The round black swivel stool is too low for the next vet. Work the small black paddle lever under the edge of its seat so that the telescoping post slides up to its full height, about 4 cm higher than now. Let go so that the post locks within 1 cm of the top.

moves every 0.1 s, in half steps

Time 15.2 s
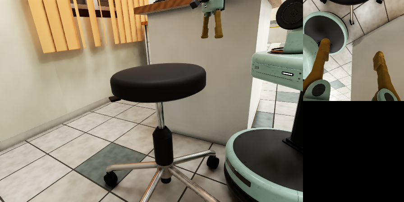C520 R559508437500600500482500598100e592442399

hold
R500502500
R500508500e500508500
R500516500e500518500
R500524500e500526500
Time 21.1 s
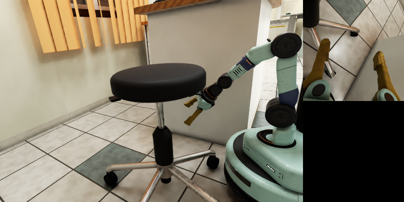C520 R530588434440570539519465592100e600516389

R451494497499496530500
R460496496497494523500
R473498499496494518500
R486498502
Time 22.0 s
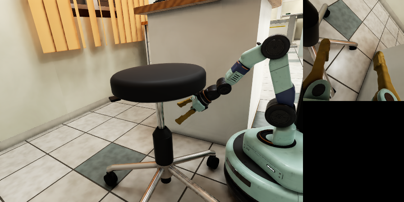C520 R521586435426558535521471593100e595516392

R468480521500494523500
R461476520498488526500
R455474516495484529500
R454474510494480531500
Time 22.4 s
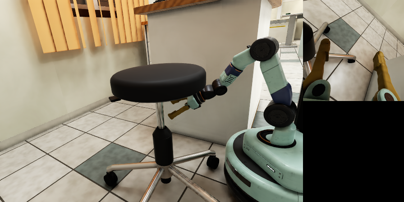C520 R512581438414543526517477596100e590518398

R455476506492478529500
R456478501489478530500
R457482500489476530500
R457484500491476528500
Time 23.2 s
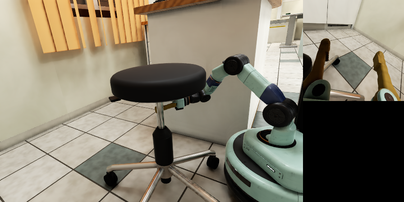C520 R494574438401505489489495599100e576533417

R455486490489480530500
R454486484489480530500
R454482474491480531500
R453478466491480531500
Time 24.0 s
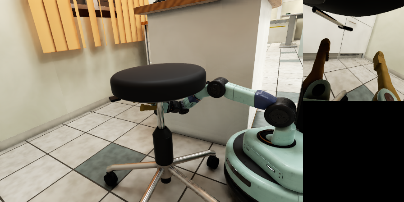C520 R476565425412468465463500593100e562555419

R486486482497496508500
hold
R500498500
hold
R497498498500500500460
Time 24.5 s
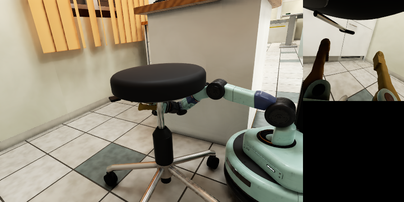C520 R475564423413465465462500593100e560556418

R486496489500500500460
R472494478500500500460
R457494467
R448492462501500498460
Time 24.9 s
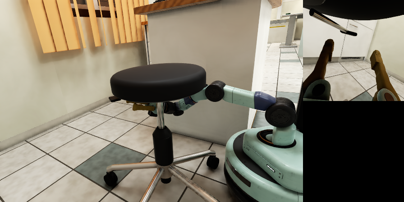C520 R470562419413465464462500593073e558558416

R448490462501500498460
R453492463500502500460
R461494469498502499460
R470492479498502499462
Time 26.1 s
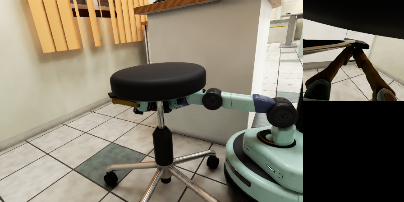C520 R457553409413466465462500593000e553562409

R502466501
R501468498
R501468498
R503468500
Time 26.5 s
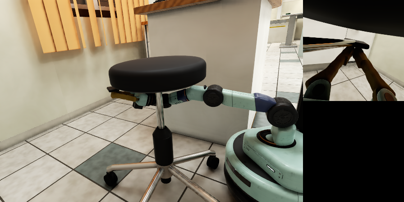C520 R457547409413466465463500593000e554558409

R502474501
R502482501
hold
hold
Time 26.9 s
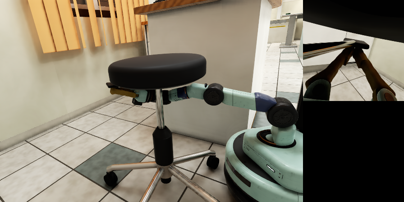C520 R457544409413466465462500593000e554557409

hold
R501504498
R503516500
R503524502500500500500
R507528508500500500540
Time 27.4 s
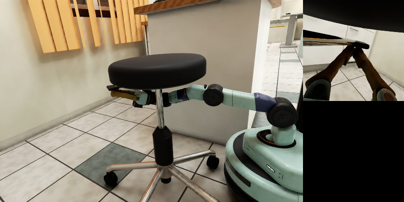C520 R457547409413466465463500593000e554558409

R514528524500504497540
R522528543502506494540
R533522561503508492540
R542518576502510491540
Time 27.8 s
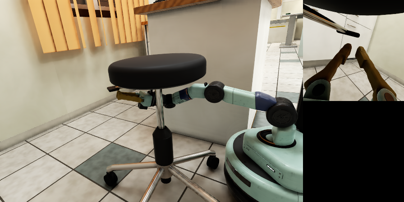C520 R461552418410469468466500594024e557555413

R547514583502510491540
R547514583502510491540
R544516583505512491540
R543514579503512492519
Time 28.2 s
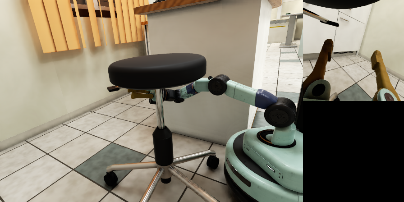C520 R471555435406475475474500597097e563551420

R535512565501510493500
R527508547501506493500
R514504524
R504502508
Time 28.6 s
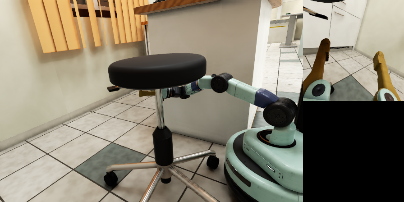C520 R477557445404480479479500598100e567551424

R499502502
hold
hold
hold
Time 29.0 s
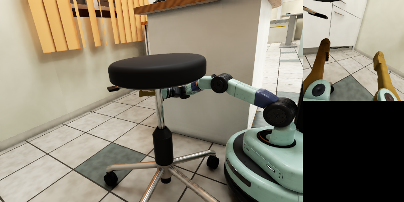C520 R477557446404480479479500598100e567552424

hold
hold
hold
hold
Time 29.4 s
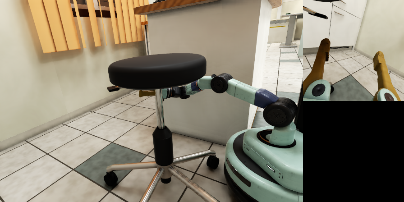C520 R477557446404480479479500598100e567552424

hold
hold
hold
hold
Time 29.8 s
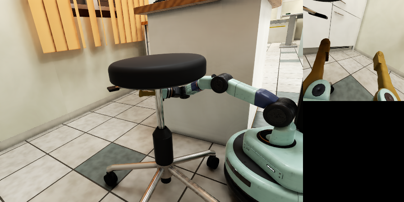C520 R477557446404480479479500598100e567552424

done
